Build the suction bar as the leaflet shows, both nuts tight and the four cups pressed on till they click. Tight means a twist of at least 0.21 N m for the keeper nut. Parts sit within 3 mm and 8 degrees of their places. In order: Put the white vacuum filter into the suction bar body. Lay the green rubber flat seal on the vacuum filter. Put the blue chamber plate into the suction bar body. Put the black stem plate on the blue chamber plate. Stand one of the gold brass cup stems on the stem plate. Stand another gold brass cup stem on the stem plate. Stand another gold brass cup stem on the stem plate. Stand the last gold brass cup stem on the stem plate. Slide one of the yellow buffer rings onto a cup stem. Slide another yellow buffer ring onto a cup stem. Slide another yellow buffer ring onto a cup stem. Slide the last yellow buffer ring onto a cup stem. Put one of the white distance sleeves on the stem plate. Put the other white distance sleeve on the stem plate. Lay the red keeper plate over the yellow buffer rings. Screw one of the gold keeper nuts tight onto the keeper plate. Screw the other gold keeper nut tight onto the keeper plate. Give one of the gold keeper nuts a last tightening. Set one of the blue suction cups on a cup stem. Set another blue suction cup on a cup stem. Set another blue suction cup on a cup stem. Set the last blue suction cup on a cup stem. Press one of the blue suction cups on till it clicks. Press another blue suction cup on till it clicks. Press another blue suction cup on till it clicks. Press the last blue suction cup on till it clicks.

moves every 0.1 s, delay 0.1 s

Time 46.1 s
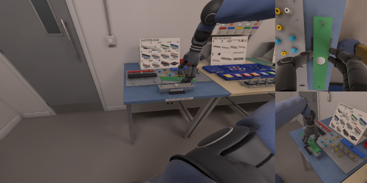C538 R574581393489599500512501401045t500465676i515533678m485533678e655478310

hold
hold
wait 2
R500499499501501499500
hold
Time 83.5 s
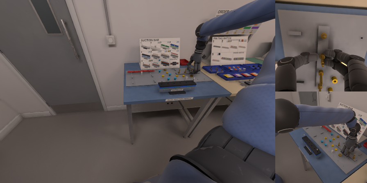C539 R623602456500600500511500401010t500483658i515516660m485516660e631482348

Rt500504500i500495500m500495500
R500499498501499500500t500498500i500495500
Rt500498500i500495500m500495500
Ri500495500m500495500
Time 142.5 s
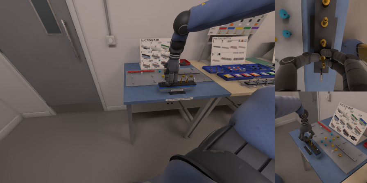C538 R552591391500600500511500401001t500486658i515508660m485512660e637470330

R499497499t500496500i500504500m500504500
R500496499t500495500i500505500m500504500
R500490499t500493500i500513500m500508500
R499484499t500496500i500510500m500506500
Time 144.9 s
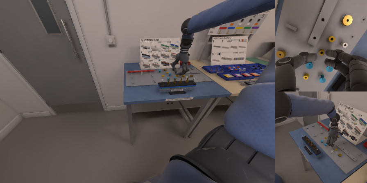C539 R586597441500600500549500413020t500478659i515521660m485521660e627473343

hold
hold
hold
hold
R499501499
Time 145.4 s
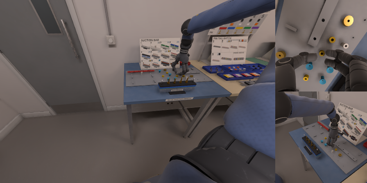C539 R586598441500600500549500413020t500478659i515521660m485521660e628473343

R498504499
R499508498
R500511498
R500512499500500500500
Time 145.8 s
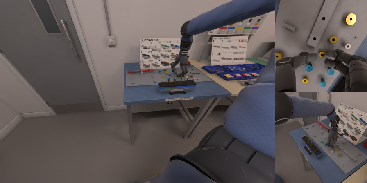C539 R586601441500600500549500413020t500478659i515521660m485521660e628474344

R500510499
R499505499
R499501498
hold
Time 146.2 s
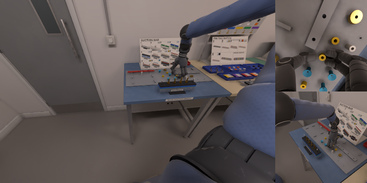C539 R586605441500600500549500413020t500478658i515521660m485521660e628476346

hold
R500499499
hold
Rt500504500i500496500m500496500
Rt500505500m500495500
Ri500495500
Rt500503500i500495500m500496500
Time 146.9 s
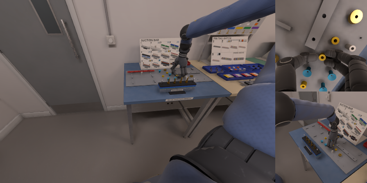C539 R586605441500600500549500413014t500481658i515518660m485518660e628476346

Rt500503500i500495500m500496500
Rt500498500i500495500m500501500
Rt500499500i500501500m500499500
Rt500501499i500500499m500499499
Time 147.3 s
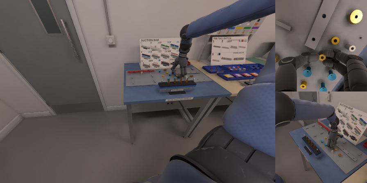C539 R586605441500600500549500413009t500483658i515514660m485515660e628476346

Rt500503498i500499499m500497499
Rm500498499
Rt500503499m500498499
hold
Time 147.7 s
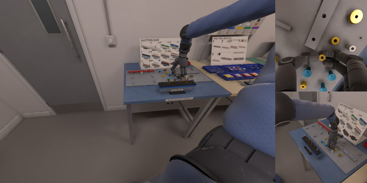C539 R586605441500600500549500413008t500483657i515514659m485515659e628476346

hold
R500494499i500498499m500497499
R499490498
R498486496
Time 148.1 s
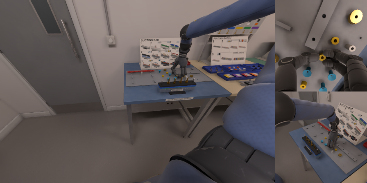C539 R586604441500600500549500413008t500484657i515514659m485515659e628476345

R496484493500501500500
R491481487500503500500
R485478479500505500500
R478475470500507500500
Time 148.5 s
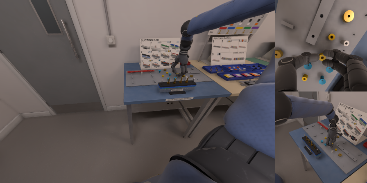C539 R584598438500600500547500412007t500484657i515514659m485514659e629473342

R474473464500508500500
R472472461500509500500
R472472460499509500500
R471472460499509500500
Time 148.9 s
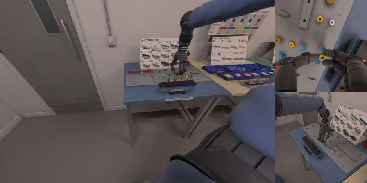C539 R574588424500600501536501407007t500484657i515514659m485514659e632468333

R470473460499509500500
R469479457499510500500
R470485457498510500500
R473491462498508501500
